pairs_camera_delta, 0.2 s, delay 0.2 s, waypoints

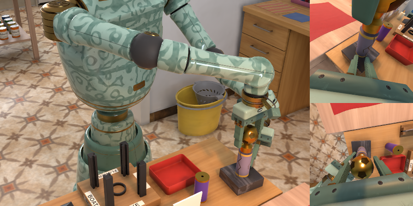R 265 101 1095, -1 86 51, -80 30 -51, 70. L 280 181 1183, -37 87 -32, -89 -24 38, 20. Base. Camera 816, 1 -85 -52

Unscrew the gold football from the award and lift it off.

R: position x=+0 y=+1 z=+0 rotation rx=-0.3 ry=+28.1 rz=+17.3 | L: position x=+0 y=+8 z=+7 rotation rx=+1.3 ry=+0.1 rz=-0.6 | base forward=+0 left=+0 turn_left=+0.0
